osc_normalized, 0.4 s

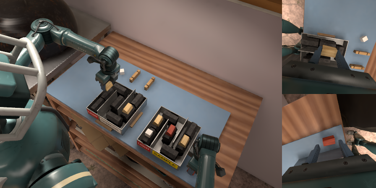R 488 -340 63, 0 0 -100, -99 -17 0, 62. L 428 178 152, -4 19 -98, 98 22 0, 45. Base. Camera 121 -409 944, 40 45 -80, 76 -65 1

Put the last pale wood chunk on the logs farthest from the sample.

[0.000, 0.000, 0.000, 0.000, 0.000, 0.000, -0.12, -0.031, 0.026, -0.048, 0.010, 0.003, 0.067, 0.27, 0.000, 0.000, 0.000]
